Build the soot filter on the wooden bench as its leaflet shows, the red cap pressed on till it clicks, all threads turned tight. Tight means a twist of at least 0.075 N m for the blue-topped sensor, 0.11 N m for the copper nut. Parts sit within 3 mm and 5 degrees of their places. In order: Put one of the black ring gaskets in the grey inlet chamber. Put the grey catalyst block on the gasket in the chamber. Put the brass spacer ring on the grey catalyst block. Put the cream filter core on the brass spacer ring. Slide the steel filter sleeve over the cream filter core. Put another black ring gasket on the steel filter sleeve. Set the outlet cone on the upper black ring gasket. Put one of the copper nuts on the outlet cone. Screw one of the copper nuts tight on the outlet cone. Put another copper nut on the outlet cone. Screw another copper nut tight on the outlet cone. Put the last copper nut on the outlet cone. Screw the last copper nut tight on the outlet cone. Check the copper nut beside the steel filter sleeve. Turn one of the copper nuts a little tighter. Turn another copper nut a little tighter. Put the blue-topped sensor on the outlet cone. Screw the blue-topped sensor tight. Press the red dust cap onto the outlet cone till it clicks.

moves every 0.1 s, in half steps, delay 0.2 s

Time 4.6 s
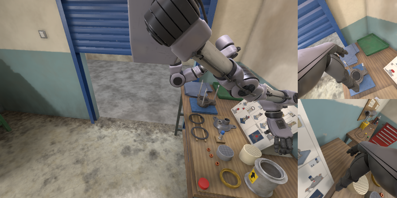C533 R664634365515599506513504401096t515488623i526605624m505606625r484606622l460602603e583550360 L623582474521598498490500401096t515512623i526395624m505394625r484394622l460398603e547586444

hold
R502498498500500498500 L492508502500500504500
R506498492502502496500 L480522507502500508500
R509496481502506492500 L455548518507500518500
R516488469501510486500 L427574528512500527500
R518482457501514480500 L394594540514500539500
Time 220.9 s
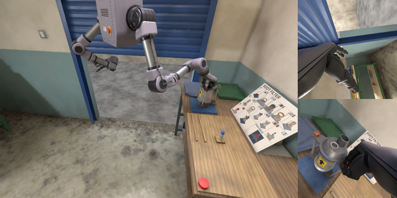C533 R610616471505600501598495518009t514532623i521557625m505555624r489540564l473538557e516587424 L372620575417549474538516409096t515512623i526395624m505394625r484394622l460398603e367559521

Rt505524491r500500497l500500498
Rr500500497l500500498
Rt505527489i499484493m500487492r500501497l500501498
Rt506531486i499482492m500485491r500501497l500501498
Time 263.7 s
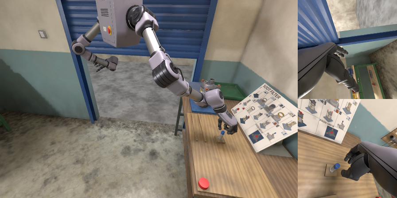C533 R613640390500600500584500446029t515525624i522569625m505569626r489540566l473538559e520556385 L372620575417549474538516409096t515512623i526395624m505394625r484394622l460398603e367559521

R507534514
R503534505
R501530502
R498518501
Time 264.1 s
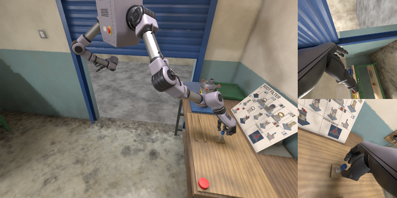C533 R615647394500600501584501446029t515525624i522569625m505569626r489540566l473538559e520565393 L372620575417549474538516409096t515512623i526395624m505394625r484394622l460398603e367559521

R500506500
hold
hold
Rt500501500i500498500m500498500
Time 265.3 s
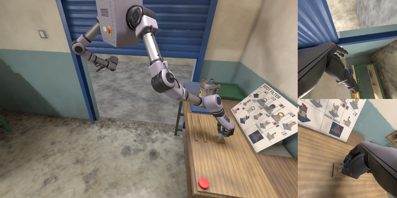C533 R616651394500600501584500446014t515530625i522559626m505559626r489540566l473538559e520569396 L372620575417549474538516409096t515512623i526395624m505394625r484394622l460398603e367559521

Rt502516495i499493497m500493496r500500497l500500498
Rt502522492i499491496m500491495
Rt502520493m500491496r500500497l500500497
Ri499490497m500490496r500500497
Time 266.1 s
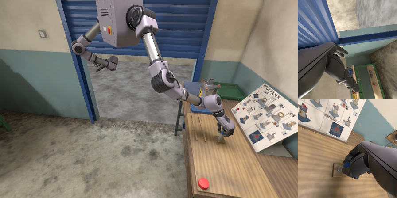C533 R616651394500600501584500446011t515532624i521558625m505558625r489540560l473538555e520569396 L372620575417549474538516409096t515512623i526395624m505394625r484394622l460398603e367559521

R500440507
R499418534499496498500r500501498l500501498
R499414566500490500500
R499414590501488502500
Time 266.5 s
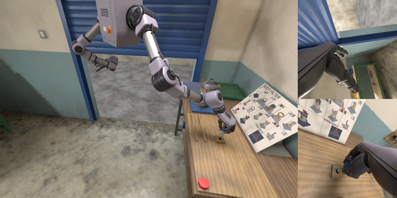C533 R616640396501600500585499447011t515532624i521558625m505558626r488541557l473539553e520561389 L372620575417549474538516409096t515512623i526395624m505394625r484394622l460398603e367559521

R499412598501486502500r500502499l500501499
R497412599499486503500
R497412599499486503500
R499416600501486502500
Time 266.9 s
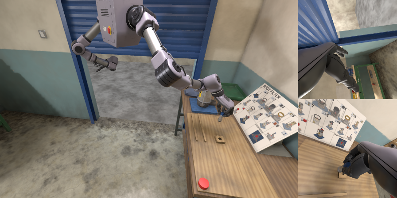C533 R615622416500600500589499455011t515532624i521558625m505558626r488543556l472540552e525552384 L372620575417549474538516409096t515512623i526395624m505394625r484394622l460398603e367559521

R499416605500486500500
R500422609500486500500
R498430613501484502500
R498438618501482502500
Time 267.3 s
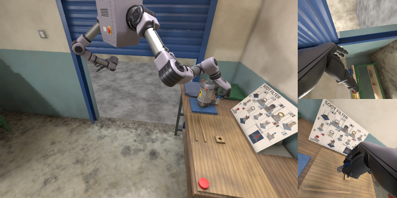C533 R614606436500600500593499463011t515532624i521558625m505558626r488543556l472540551e528559391 L372620575417549474538516409096t515512623i526395624m505394625r484394622l460398603e367559521

R498444618500482500500
R499452622500484500500
R497456623500484500500
R497458623500484500500
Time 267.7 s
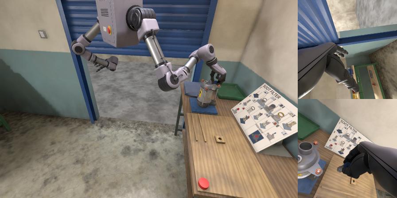C533 R614595457500600500597500474011t515532624i521558625m505558626r488543556l472540551e529577413 L372620575417549474537516409096t515512623i526395624m505394625r484394622l460398603e367559521

R498464613500484500500
R498488579500488500500
R499512544
R500516514498498501500
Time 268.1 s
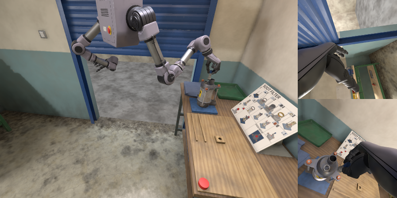C533 R613587482500600501599500485011t515532624i521558625m505558626r488543556l472540551e531586450 L372620575417549474537516409096t515512623i526395624m505394625r484394622l460398603e367559521

R501506504
hold
R499502498502500499500
hold
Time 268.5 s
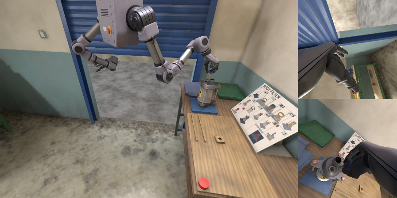C533 R613589485500600500599500487011t515532624i521558625m505558626r488543556l472540551e529587458 L372620575417549474538516409096t515512623i526395624m505394625r484394622l460398603e367559521

hold
R504504517499500498500
R504512531498500497500
R503518532498500497500
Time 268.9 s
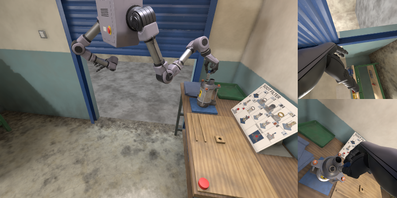C533 R613590485500600500599500487011t515532624i521558625m505558626r488543556l472540551e529587457 L372620575417549474538516409096t515512623i526395624m505394625r484394622l460398603e367559521

R502518518498500497500
R502518506
R499520503
R500514500
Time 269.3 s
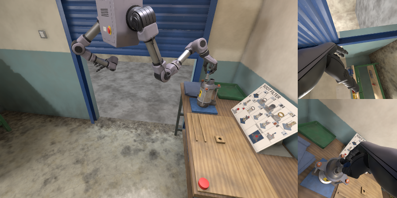C533 R614593490502600499599498487011t515532624i521558625m505558626r488543556l472540551e525588464 L372620575417549474538516409096t515512623i526395624m505394625r484394622l460398603e367559521

hold
hold
hold
hold
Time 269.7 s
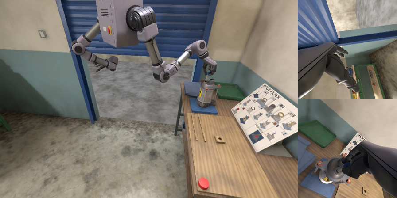C533 R614595490502600499599498487011t515532624i521558625m505558626r488543556l472540551e525588463 L372620575417549474538516409096t515512623i526395624m505394625r484394622l460398603e367559521

R500500500
R500502500502500499500
R500506500
R502506499
R502506499
R500504500
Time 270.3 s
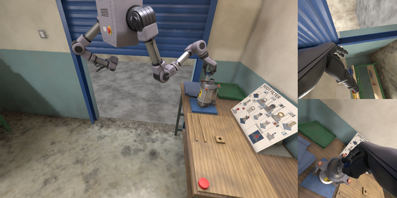C533 R614596490503600500599497487011t515532624i521558625m505558626r488543556l472540551e524588463 L372620575417549474538516409096t515512623i526395624m505394625r484394622l460398603e367559521

R500504500
R500498500
hold
hold
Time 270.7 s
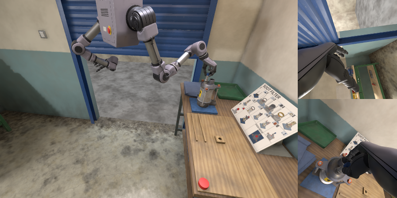C533 R614597490503600500599497487011t515532624i521558625m505558626r488543556l472540551e524588463 L372620575417549474538516409096t515512623i526395624m505394625r484394622l460398603e367559521

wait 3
R502500499t500513496i500494498m500494497
Rt500503499i500499499m500498499
Rt500499500i500501500m500501500
hold
R500500500i500501500m500501500
Rt500500499i500501500m500501500
Rt500497500i500504500m500504500
Rt500494500i501507500m500509499r500498504l500499503
Rt500494500m500507499r500497506l500498505
Rt500498500m500504500r500497507l501498505
